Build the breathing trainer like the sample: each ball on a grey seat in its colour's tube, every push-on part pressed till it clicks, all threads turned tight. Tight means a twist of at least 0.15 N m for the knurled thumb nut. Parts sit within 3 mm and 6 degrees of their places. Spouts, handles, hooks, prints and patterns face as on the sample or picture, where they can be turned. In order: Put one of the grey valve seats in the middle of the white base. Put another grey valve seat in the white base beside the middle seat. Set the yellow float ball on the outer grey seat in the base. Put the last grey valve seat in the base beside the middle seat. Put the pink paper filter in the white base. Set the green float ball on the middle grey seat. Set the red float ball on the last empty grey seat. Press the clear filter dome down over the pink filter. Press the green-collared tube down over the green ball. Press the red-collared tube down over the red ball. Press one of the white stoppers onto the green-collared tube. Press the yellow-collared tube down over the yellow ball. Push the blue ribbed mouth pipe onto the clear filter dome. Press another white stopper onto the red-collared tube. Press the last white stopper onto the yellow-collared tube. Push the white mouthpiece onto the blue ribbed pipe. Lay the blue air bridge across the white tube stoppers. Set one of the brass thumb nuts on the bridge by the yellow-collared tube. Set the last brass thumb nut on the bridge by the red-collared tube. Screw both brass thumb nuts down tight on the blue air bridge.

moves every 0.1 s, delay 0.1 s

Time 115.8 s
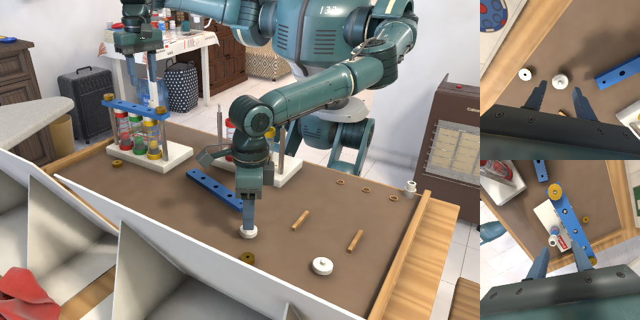C528 R438574495501600499425500433043e431527570 L505617407501600500505500600050e567549446

L499517500
L500514500
L500510500
L500507500
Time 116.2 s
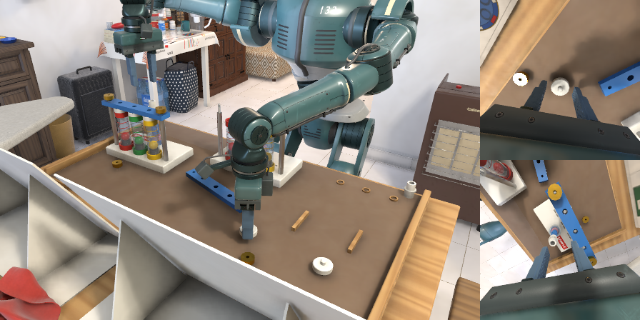C528 R438574495501600499425500433043e431527570 L505623407501600500505500600050e566552448

hold
hold
L500500500500500500460
L500500500501500500460
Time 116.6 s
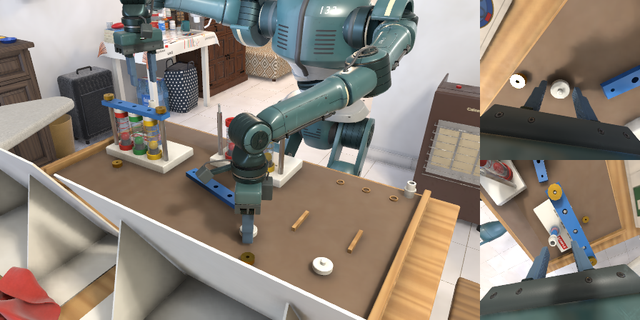C528 R438574495501600499425500433043e431527570 L505625407501600500505500600050e565553448

L500500500501500500460
L500500500500500500461
hold
hold
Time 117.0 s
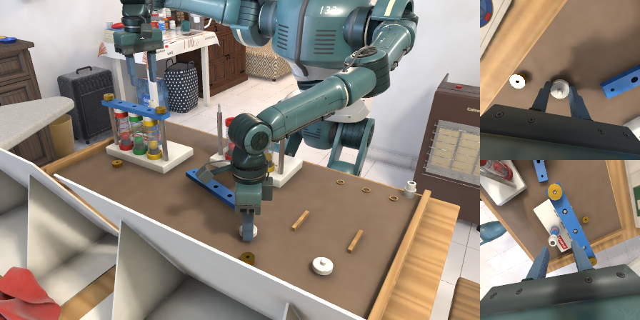C528 R438574495501600499425500433043e431527570 L505625407501600500505499600034e565553448

hold
hold
L500487501
L500473505
L498465515
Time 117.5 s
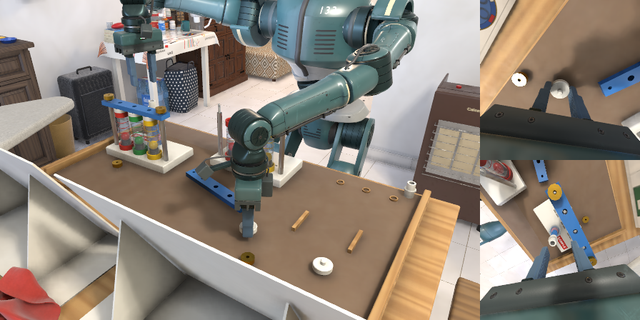C528 R437574495501600499425500433043e431527570 L505621407500600500505500600034e566552448

Re500500501 L497464526e516472492
L495466535
L495471542
L494475546
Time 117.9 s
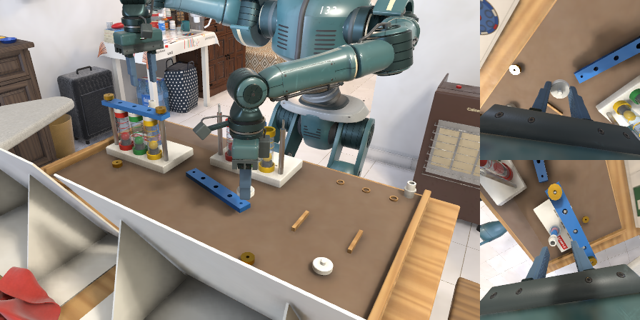C528 R438574495501600499425500433043e431527570 L503607420500600500505500600034e572541444

L494476547
L494477547
L494477546
L494477546
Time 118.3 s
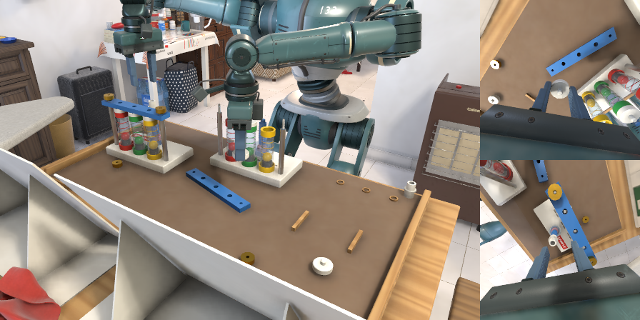C528 R438574495501600499425500433043e431527570 L500597438500600500505500600034e575533444

L493477546
L494477547
L494478547
L494481546
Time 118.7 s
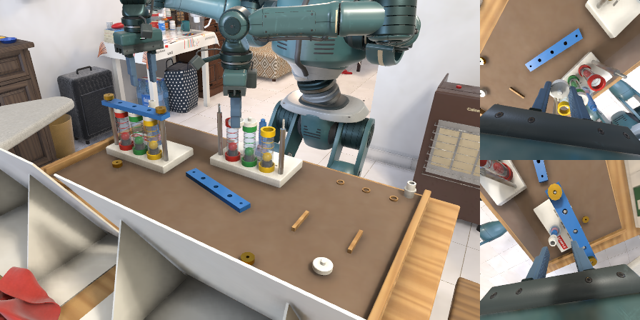C528 R438574495501600499425500433043e431527570 L498587458500600500505500600034e572526447

L494486543
L495499533
L497510521
L498510509
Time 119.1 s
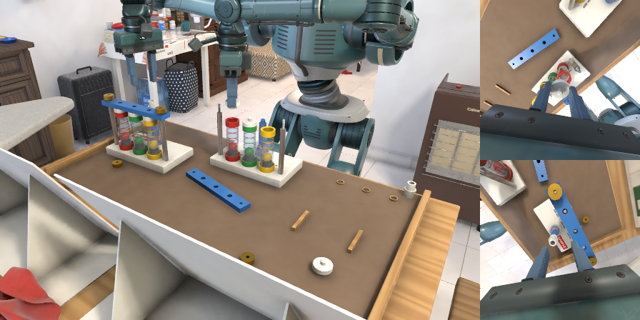C528 R438574495501600499425500433043e431527570 L495582477500600500505500600034e566522451

L499504503
hold
hold
L500507499
L500514499
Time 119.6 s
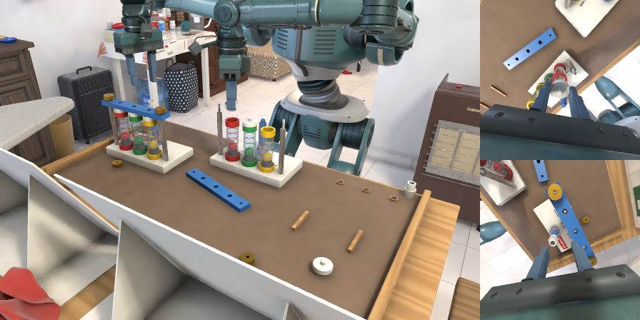C528 R438574495501600499425500433043e431527570 L495584478500600500505500600034e565523451

L501514500
L500511500
L500510500
L500510500
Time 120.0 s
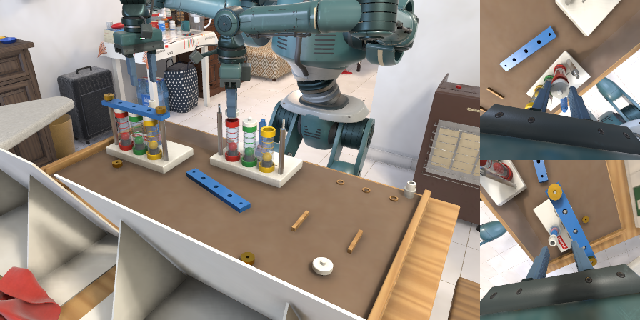C528 R438574495501600499425500433043e431527570 L495589478500600500505500600034e564526451

L500510499
L500511500
L500513500
L500517500
